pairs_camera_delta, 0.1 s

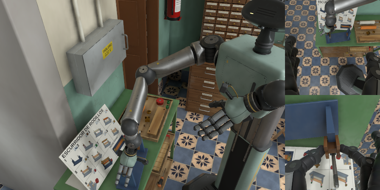R -84 381 1189, -18 77 61, -21 58 -79, 22, tips 0 -21 144, 23 78 145, 0 19 146, -23 83 143. L 223 78 801, -65 35 68, 44 -57 70, 126, tips 0 76 145, 23 -74 147, 0 -74 147, -23 -74 147. Base. Camera 1195, -3 -77 -63

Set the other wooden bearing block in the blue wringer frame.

R: position x=+0 y=+4 z=+4 grip=-14 thumb thumb_x=+0 thumb_y=+11 thumb_z=-3 index index_x=+0 index_y=+0 index_z=+0 middle middle_x=+0 middle_y=-16 middle_z=-6 ring ring_x=+0 ring_y=+5 ring_z=-4 | L: position x=+0 y=+0 z=+0 rotation rx=-0.1 ry=+0.0 rz=+0.0 | base forward=+0 left=+0 turn_left=+0.0
